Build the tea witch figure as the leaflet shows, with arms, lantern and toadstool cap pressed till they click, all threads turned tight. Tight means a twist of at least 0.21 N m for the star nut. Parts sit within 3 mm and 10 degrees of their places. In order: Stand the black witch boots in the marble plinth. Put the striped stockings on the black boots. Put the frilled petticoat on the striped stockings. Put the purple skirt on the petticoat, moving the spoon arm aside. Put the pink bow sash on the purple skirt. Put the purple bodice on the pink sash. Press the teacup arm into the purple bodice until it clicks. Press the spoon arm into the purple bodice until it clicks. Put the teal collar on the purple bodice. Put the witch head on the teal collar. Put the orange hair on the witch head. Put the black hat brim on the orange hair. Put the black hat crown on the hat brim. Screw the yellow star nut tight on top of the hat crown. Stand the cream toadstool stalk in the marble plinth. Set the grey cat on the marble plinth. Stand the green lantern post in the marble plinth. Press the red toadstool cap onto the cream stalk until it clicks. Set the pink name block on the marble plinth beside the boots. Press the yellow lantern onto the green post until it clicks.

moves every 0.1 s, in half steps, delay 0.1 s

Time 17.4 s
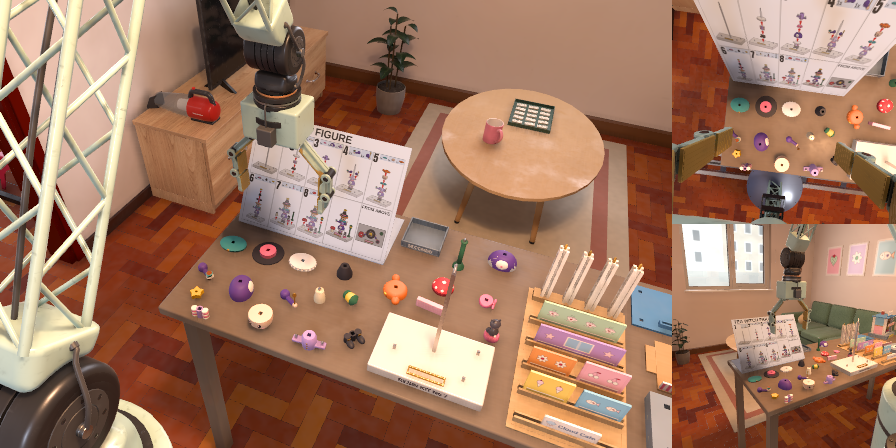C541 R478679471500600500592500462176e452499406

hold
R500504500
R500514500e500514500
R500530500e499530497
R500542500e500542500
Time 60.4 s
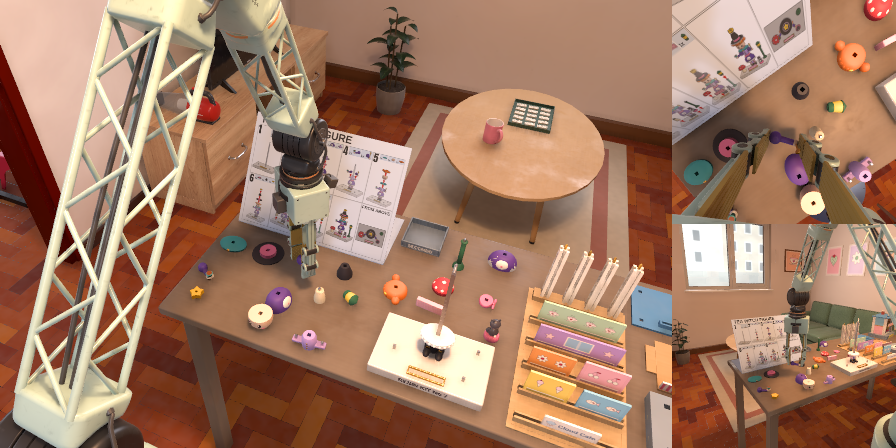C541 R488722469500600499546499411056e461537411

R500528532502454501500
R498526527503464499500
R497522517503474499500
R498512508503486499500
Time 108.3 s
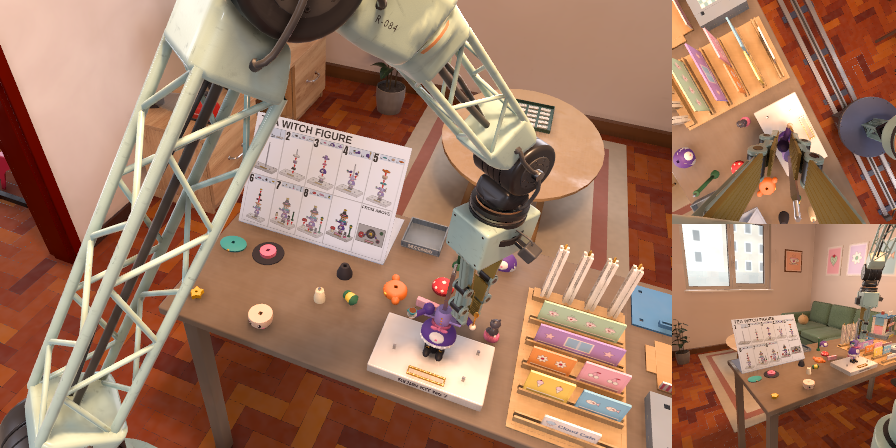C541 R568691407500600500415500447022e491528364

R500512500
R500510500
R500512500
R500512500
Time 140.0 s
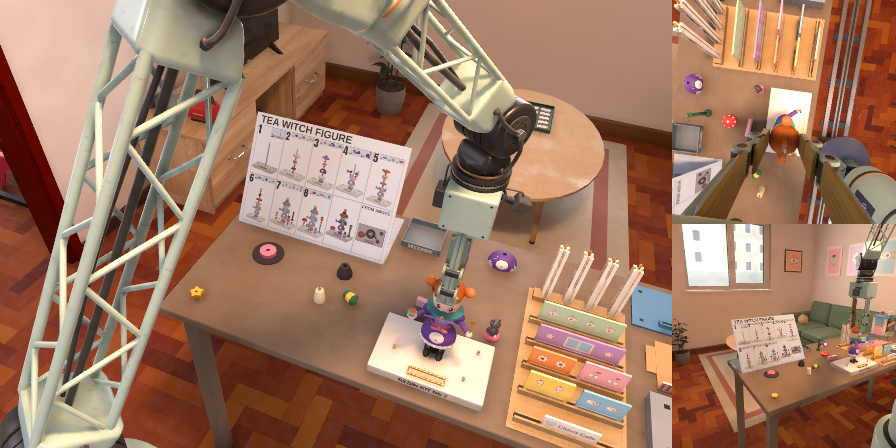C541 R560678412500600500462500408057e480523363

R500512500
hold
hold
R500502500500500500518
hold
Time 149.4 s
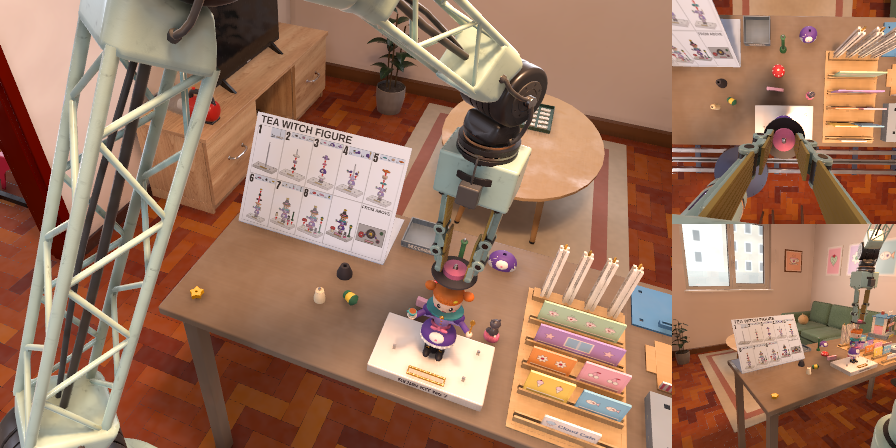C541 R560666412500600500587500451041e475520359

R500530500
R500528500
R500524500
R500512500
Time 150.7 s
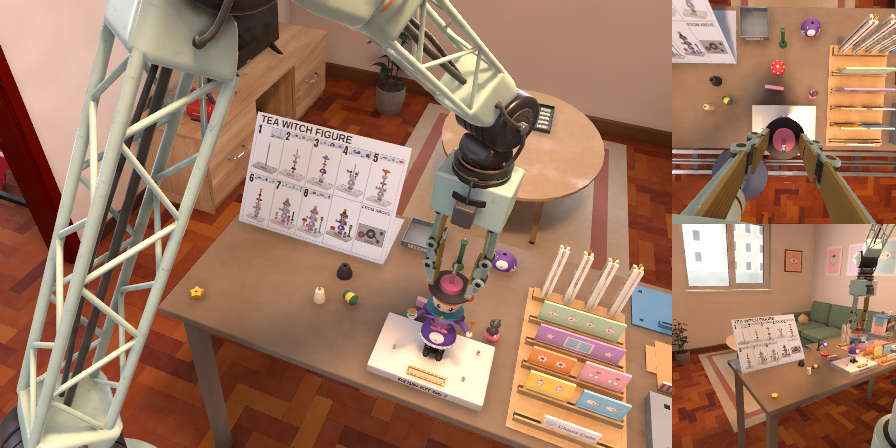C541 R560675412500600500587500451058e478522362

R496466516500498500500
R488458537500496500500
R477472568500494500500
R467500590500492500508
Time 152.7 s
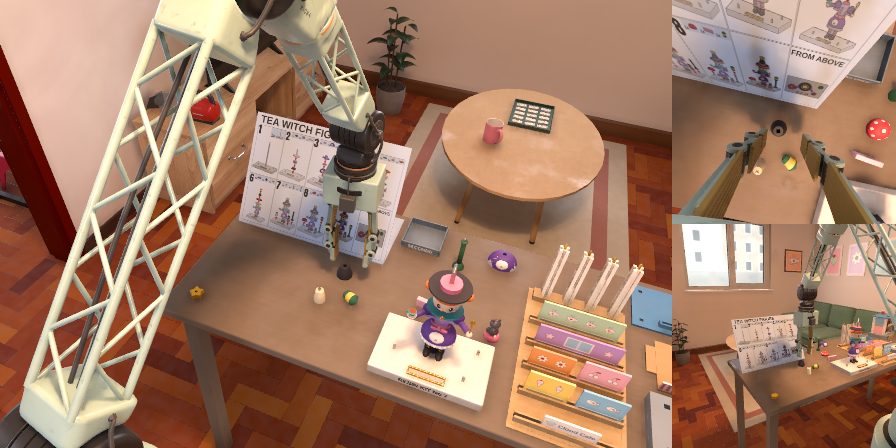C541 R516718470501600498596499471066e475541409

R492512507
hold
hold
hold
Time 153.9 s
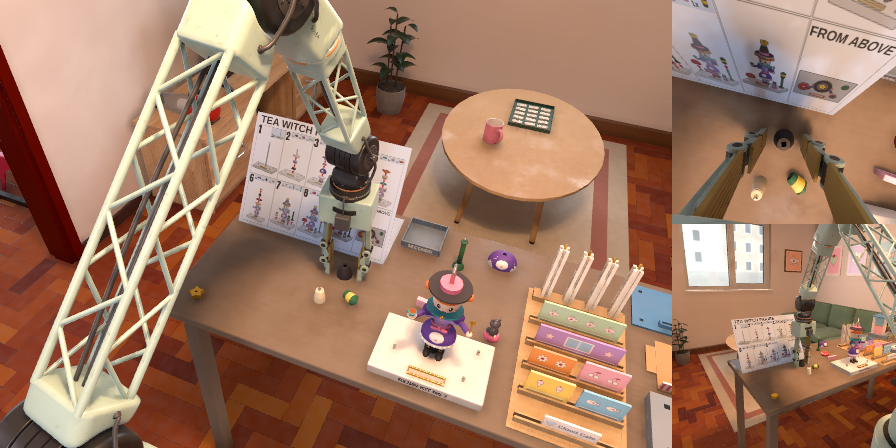C541 R514732473500600500596500471067e479549418

hold
hold
R500500500500500500467
hold
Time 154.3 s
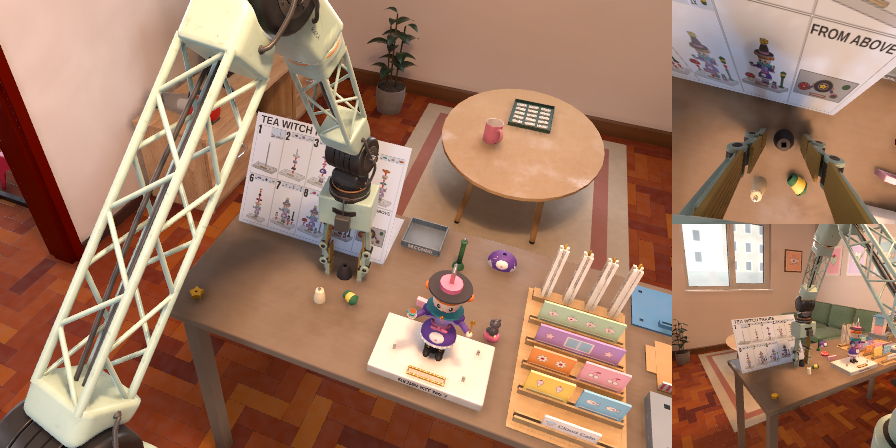C541 R514733473500600500596500471067e479550418

hold
hold
hold
hold
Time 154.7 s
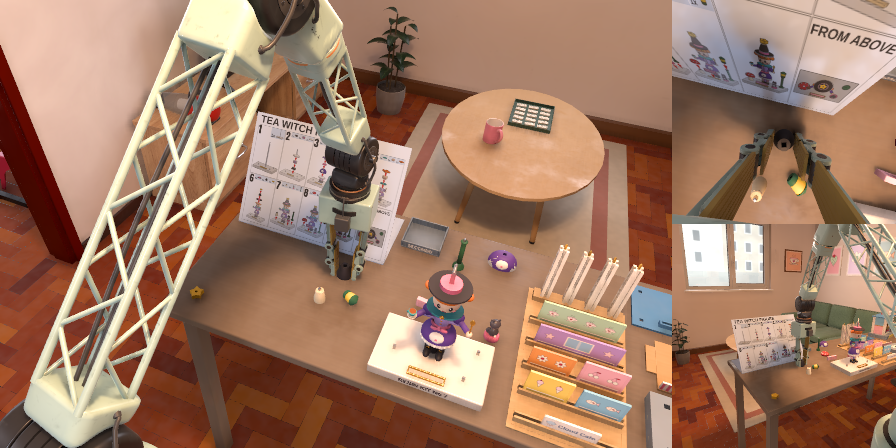C541 R514733473500600500596500471039e479550418

R500496500
R503476495
R510452487500502500500
R520430472500504500500
R529418461500506500500
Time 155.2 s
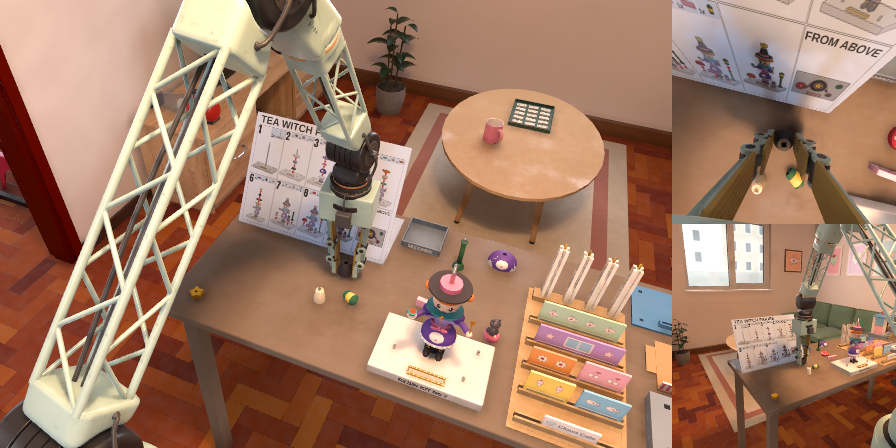C541 R515728472500600500596500471038e478546415

R534416453499508502500
R538418450497508501500
R541422448497508501500
R541422445496508500500
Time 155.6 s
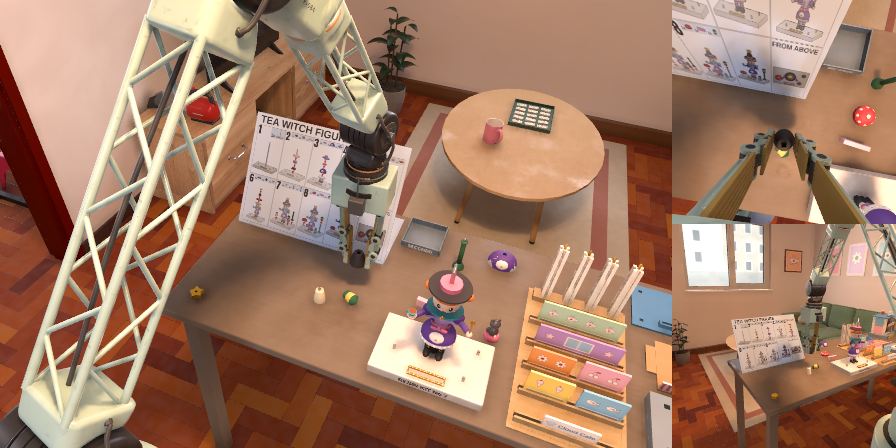C541 R522710462500600502594501466038e475535399

R541424445496508500500
R541422445496510500500
R543422444496510500500
R543424444497508501500
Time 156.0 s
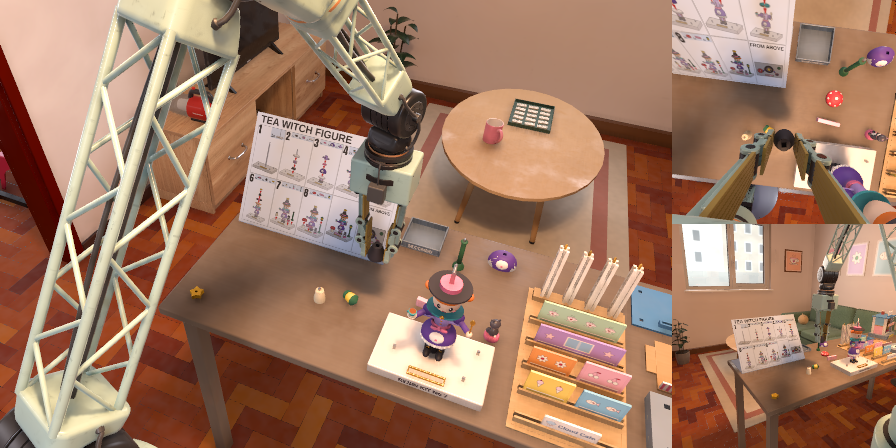C541 R531693450500600501592501460038e473527385

R542424446497508501500
R542424446496508500500
R543424444496510500500
R547426442496510500500
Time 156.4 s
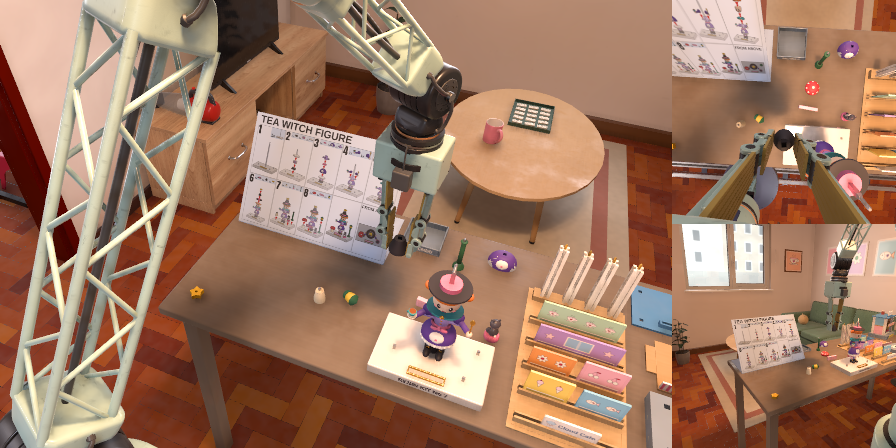C541 R540676438499600502589501454038e470522372

R549434438497510498500
R553442436497510498500
R555456432496510500500
R557470433497508501500
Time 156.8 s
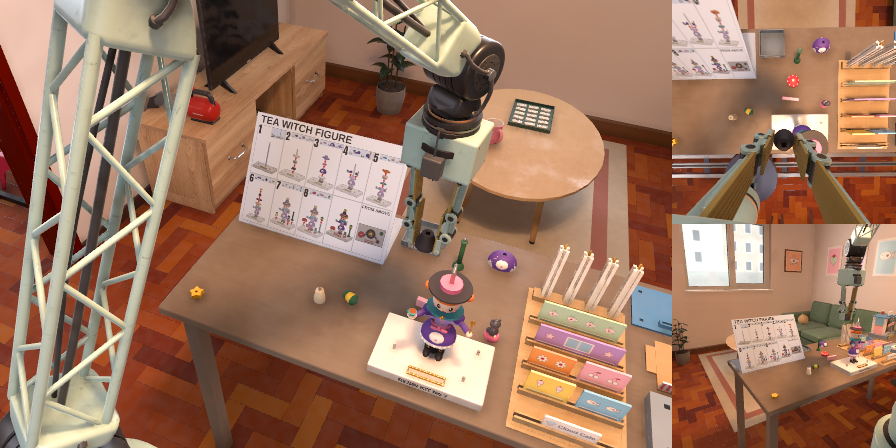C541 R550661425500600501585501448038e468518362

R545488445496506500500
R534498462497504498500
R517504482
hold
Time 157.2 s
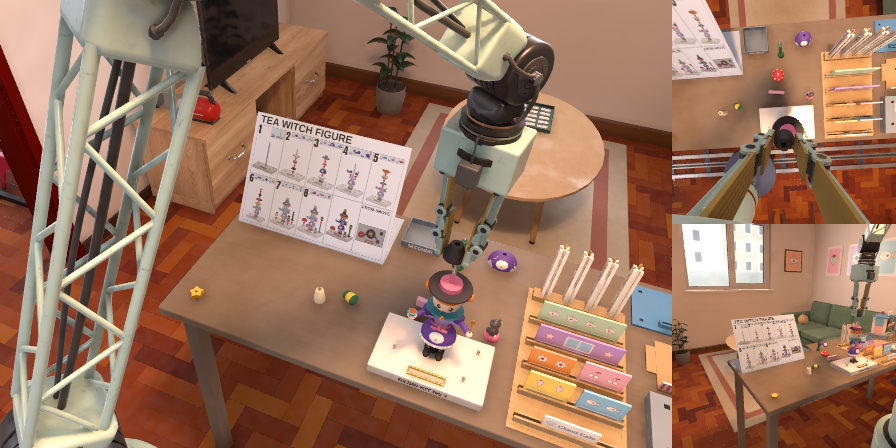C541 R559657413499600501582502443038e471518357

hold
hold
R500506500500502500500
R500514500
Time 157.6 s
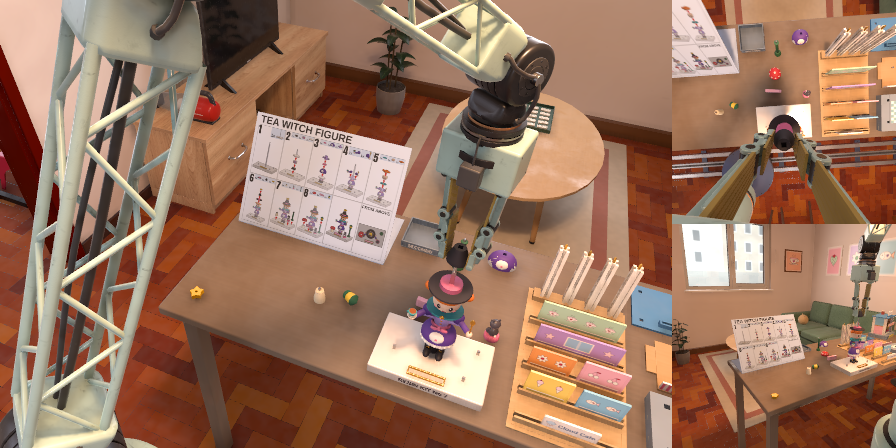C541 R560657412500600500582500443038e471518357

R500520500
R502522501
R502522501
R500524500
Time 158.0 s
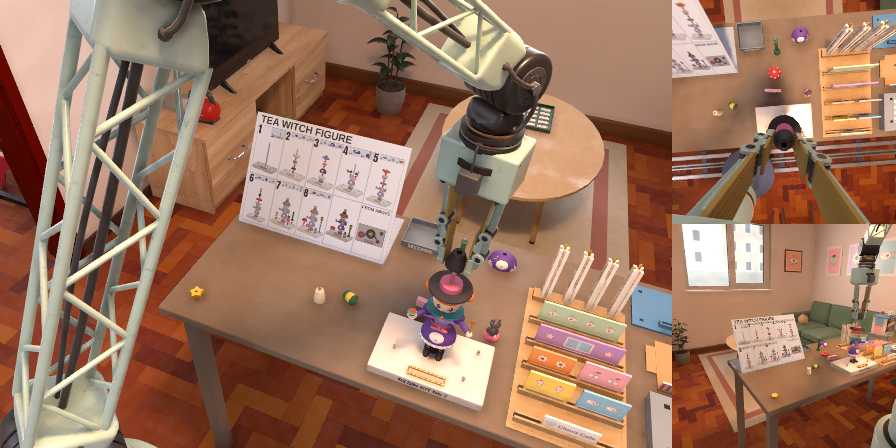C541 R560661412500600500582500443038e473519358

R498524499
R500524500
R500524500
R500524500
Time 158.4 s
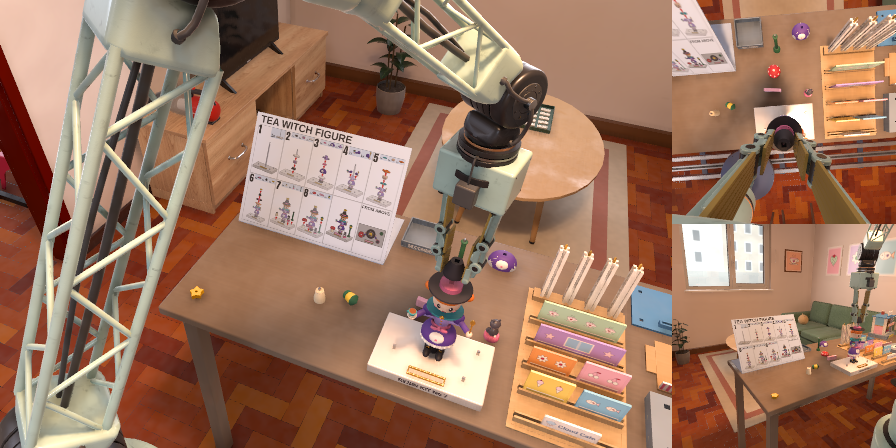C541 R560666412500600500582500443038e475520360

R500522500
R500520500
R500514500
hold
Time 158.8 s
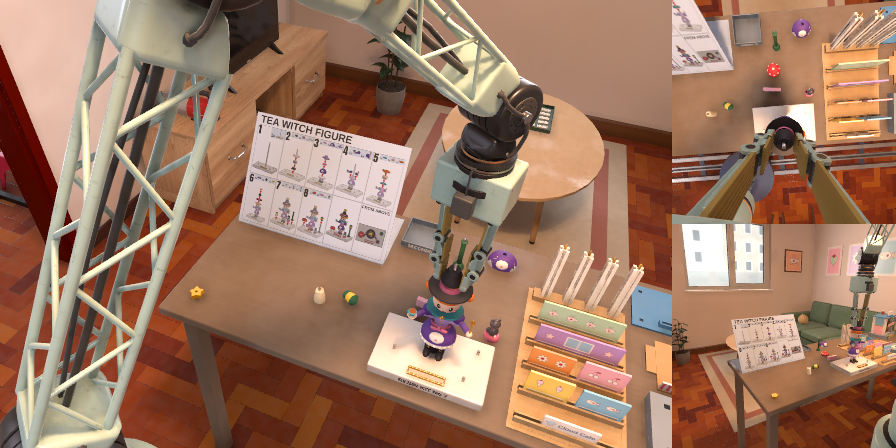C541 R560671412500600500582500443038e477521361

hold
R500500500500500500517
hold
hold
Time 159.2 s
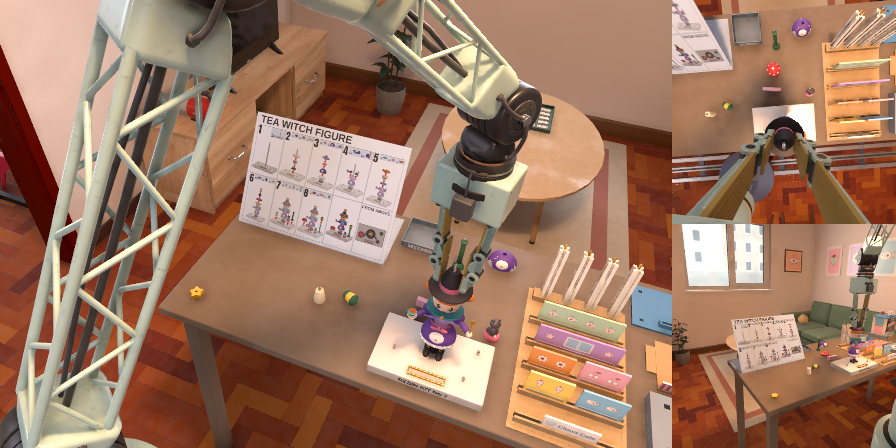C541 R560672412500600500582500443038e477521361

hold
hold
hold
R499498497
R490482485500498500500
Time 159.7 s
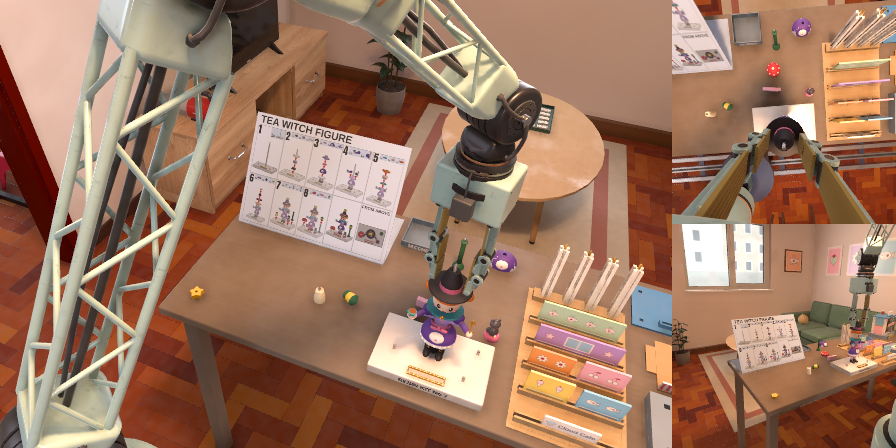C541 R560672412500600500582500443056e477521361

R475466472500494500500
R445462464500480500500
R419474468500466500500
R402496485500458500500
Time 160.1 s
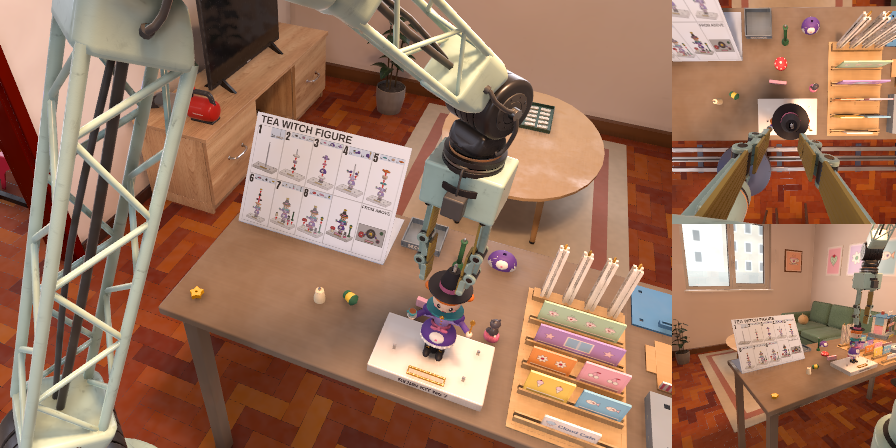C541 R552666406500600500588500452056e470517356

R400518502499452502500
R401534517496448502500
R402538522498448503500
R403542528500448504500
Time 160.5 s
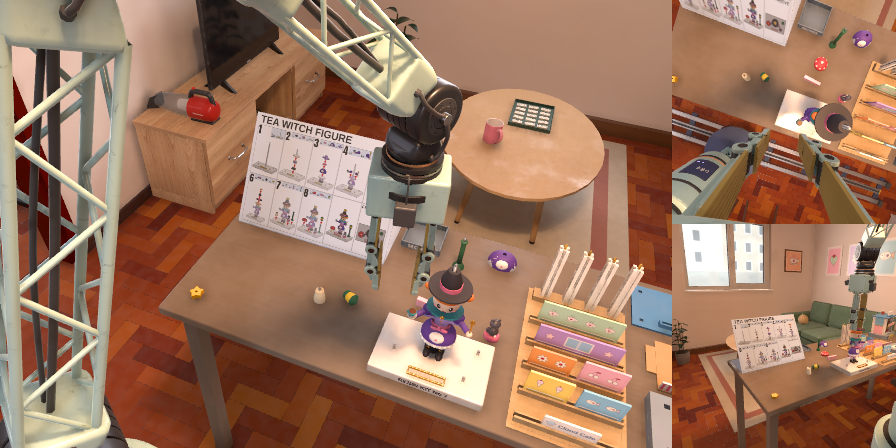C541 R530670407502600500599498487056e456513352

R408544528500448504500
R408546532500446504500
R408546535502446504500
R410548541502448504500
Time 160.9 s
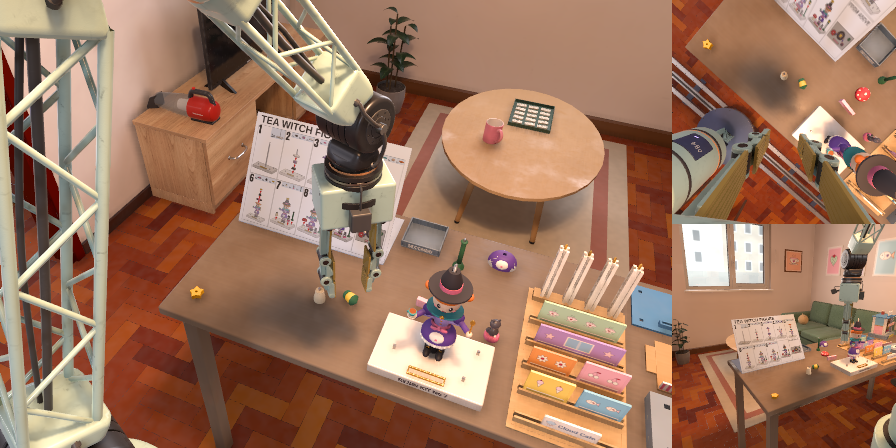C541 R510680414502600499596499527056e450512355

R413548543501448505500
R415550544501446505500
R413550543501446505500
R413548543503448506500
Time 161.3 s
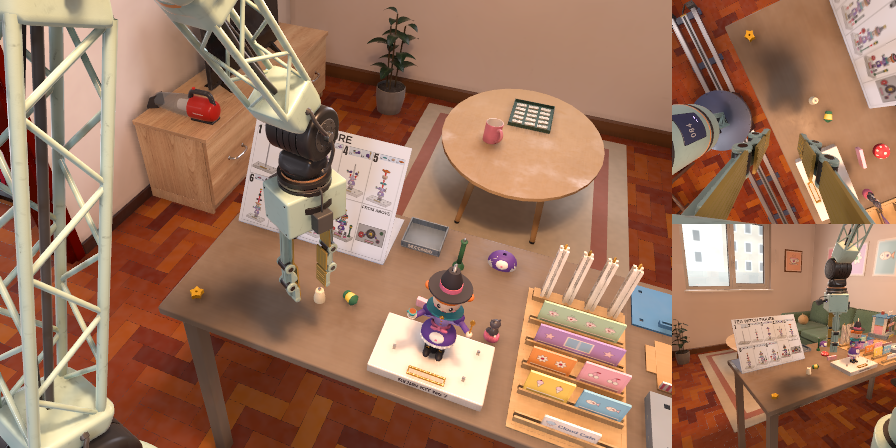C541 R493689422502600498581499558056e447513363

R414550545503446506500
R414550545504446505500
R414550545504448505500
R413548543503448506500
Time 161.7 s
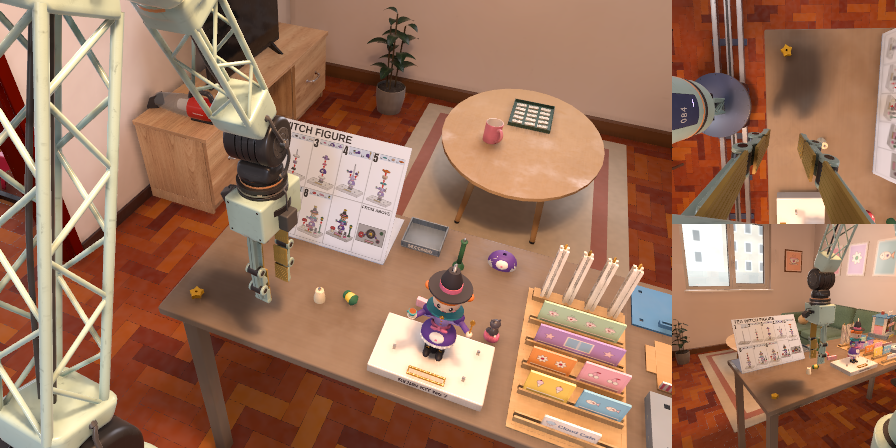C541 R472701432503600498547500588056e444516375

R412550544501450505500
R412548544501454505500
R411546543503458506500
R411544543503464506500
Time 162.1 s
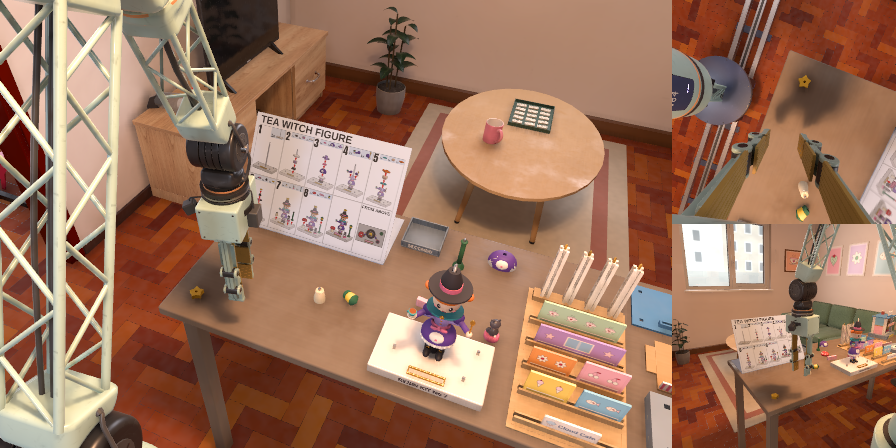C541 R454712441502600498512502599056e439521390

R409542542503470506500
R409540542503476506500
R414536538504484505500
R432528530502492504500
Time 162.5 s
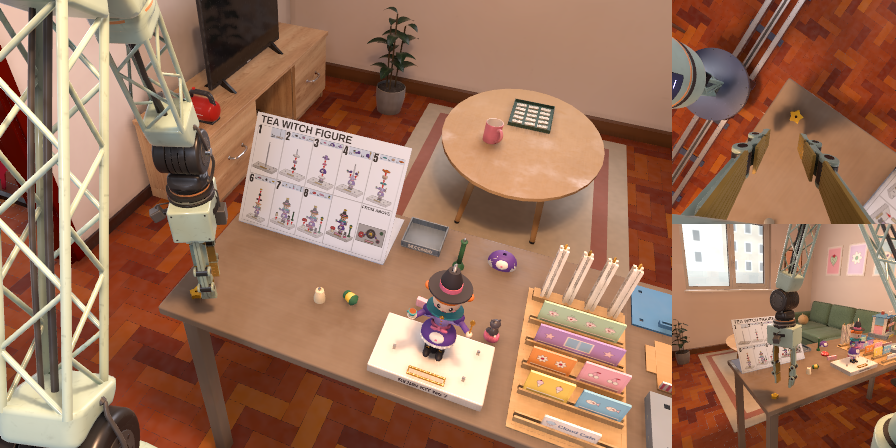C541 R434720450502600499491501600056e429527403

R454518520501496505500
R477508512
hold
R499500502
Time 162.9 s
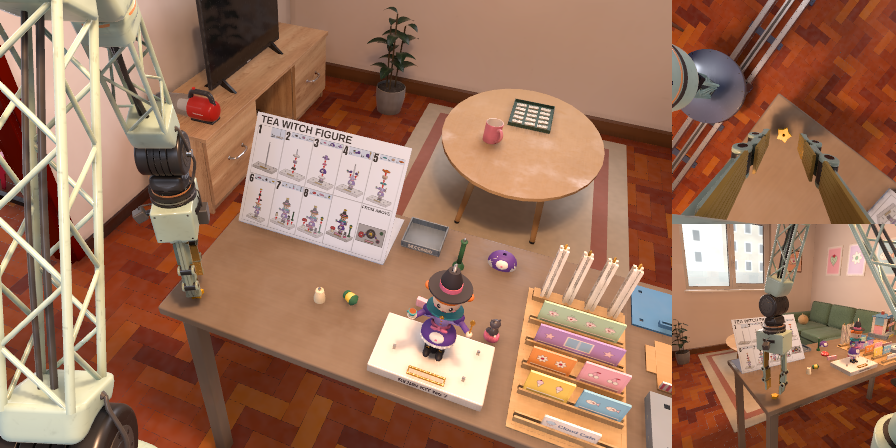C541 R426723454501600499488501599056e423530409

hold
hold
R500500500
R500510500
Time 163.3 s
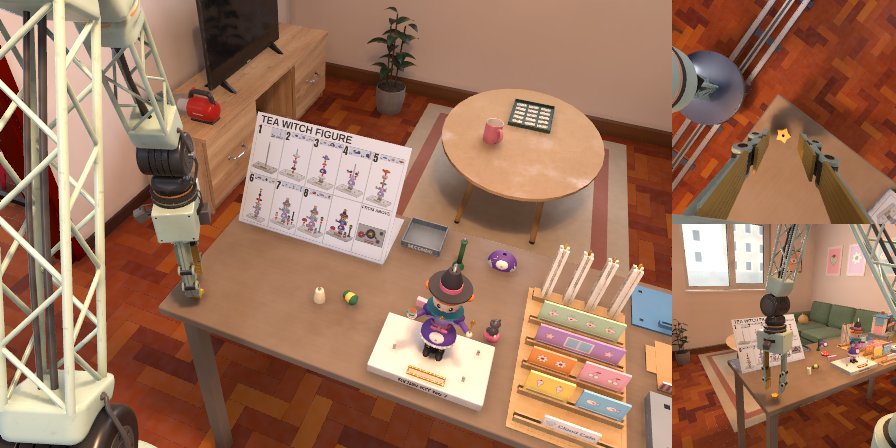C541 R426724454500600500488500599056e424530409

R500530500
R500540500
R500538500
R500524500
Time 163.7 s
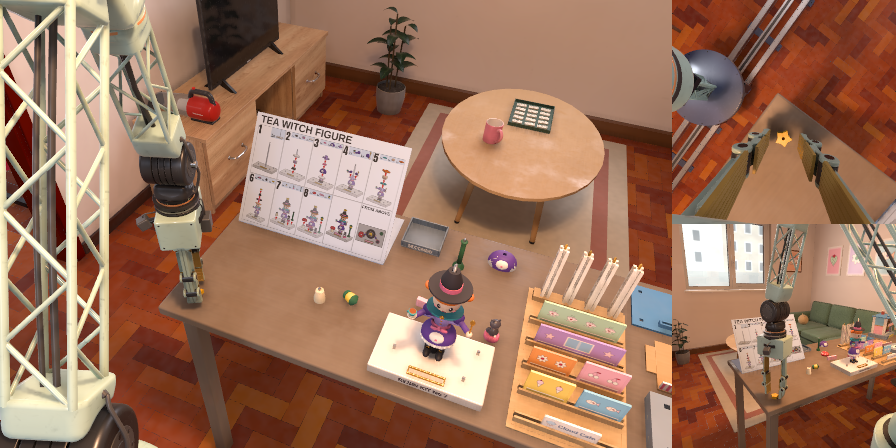C541 R426730454500600499488501599056e424533414

hold
hold
hold
hold
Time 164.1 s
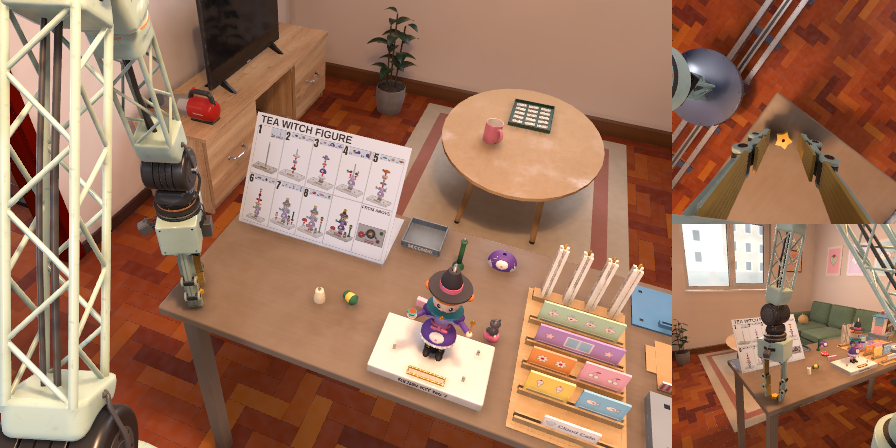C541 R426732454500600500488500599056e424535418

R500500500500500500469
hold
hold
hold
hold
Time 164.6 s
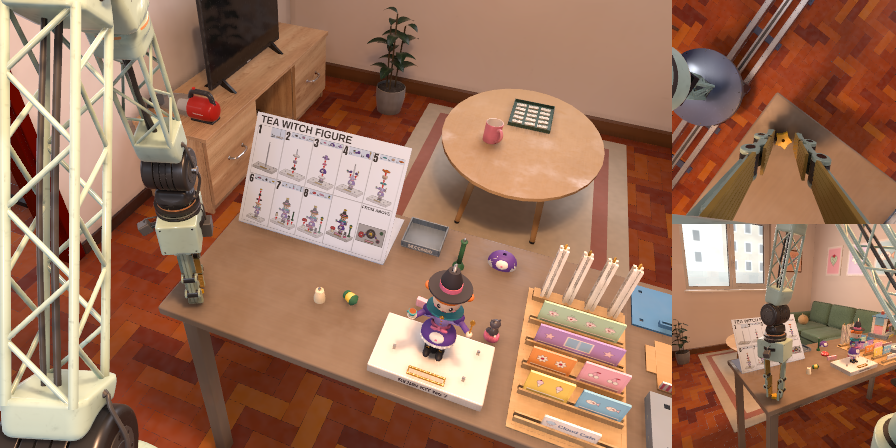C541 R426732454500600500488500599031e424535418

hold
R504488498
R512464495500500500494
R531442490
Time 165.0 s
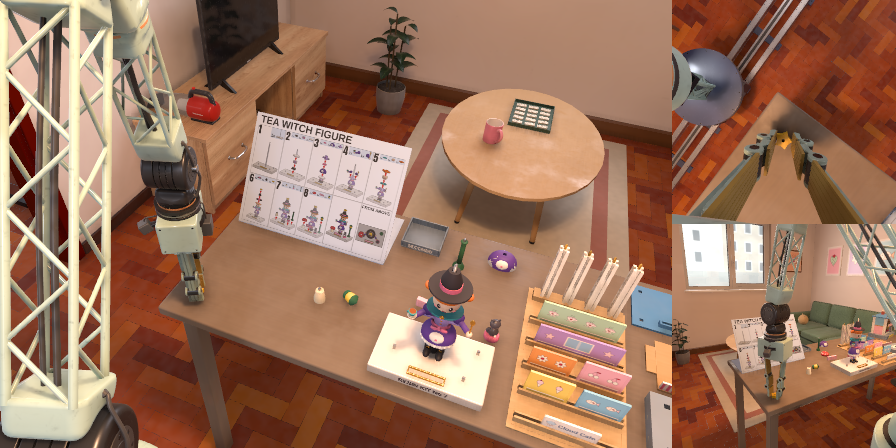C541 R427730454500600500488500599030e424535417

R553430484500498500500
R569426480498496499500
R578430476
R581436475497498498500
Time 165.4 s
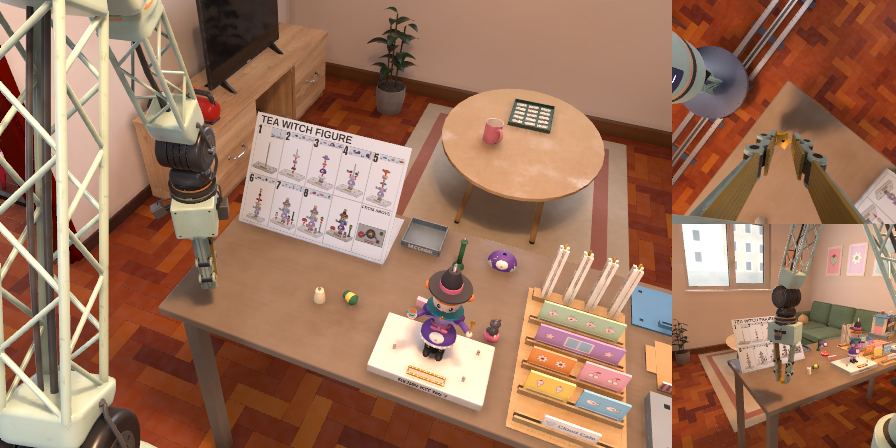C541 R439715450499600501486499599030e430525400

R584438474498496496500
R587440474498496496500
R589444473
R592448472496496495500
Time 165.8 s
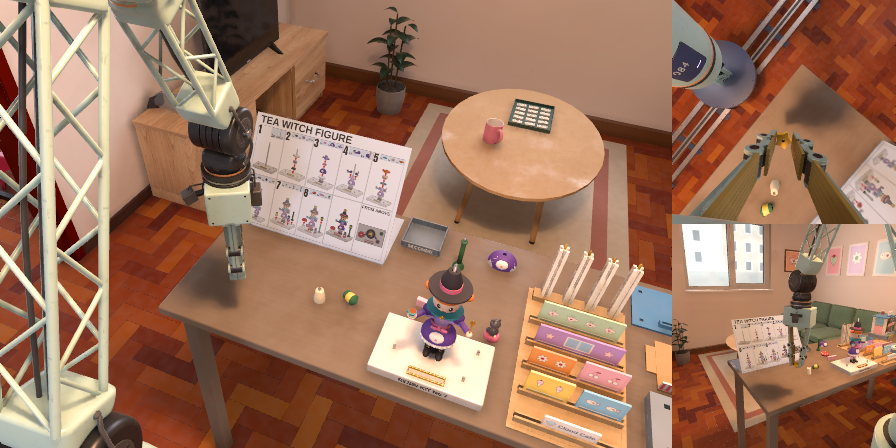C541 R454703445498600501484498599030e437518384

R592450472
R592454472496496495500
R593456470
R598458471498498496500
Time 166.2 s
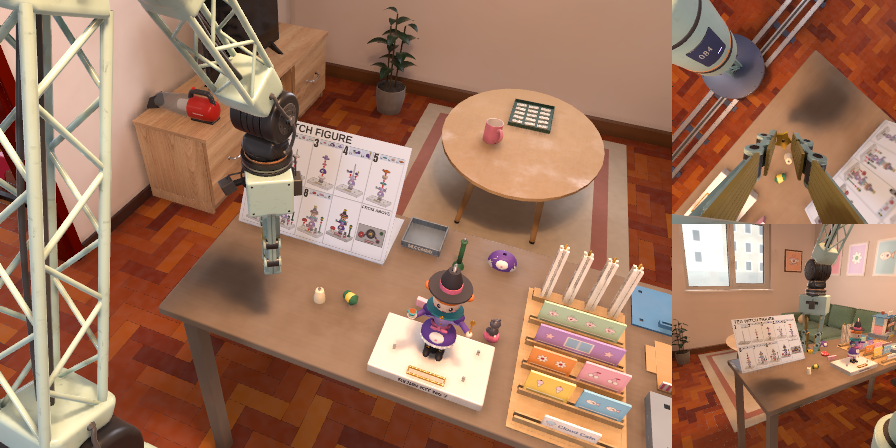C541 R476690439498600501481499598030e443515372

R598460471499496495500
R598462471497496494500
R598464471496496495500
R598464471
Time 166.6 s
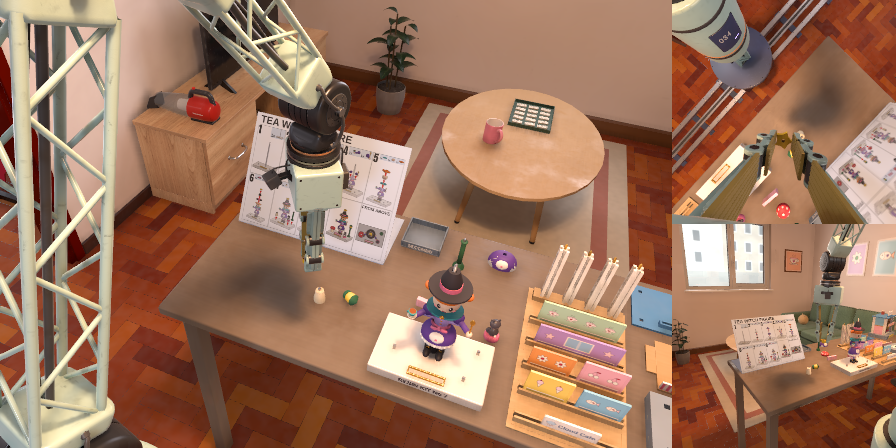C541 R497681432498600501479498598030e448514364

R598464471496498495500
R598464471497496494500
R600464470
R599464469498496496500
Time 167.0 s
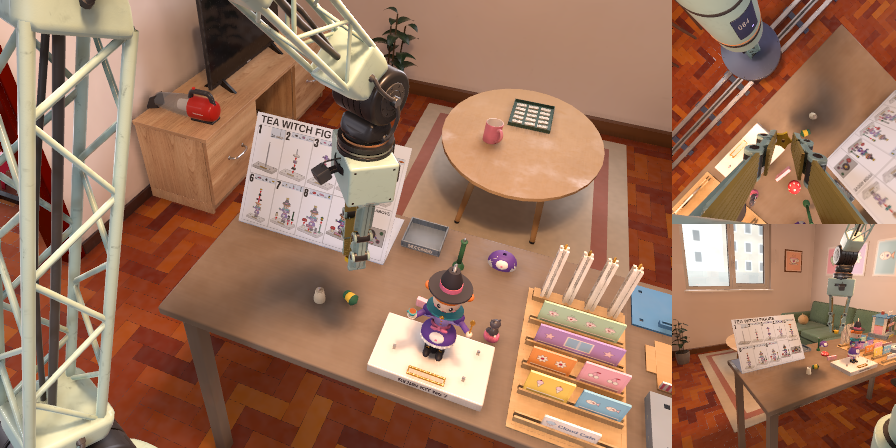C541 R518673426498600501476499597030e454514360

R598464471
R598464471498498496500
R599464472496496495500
R598466471
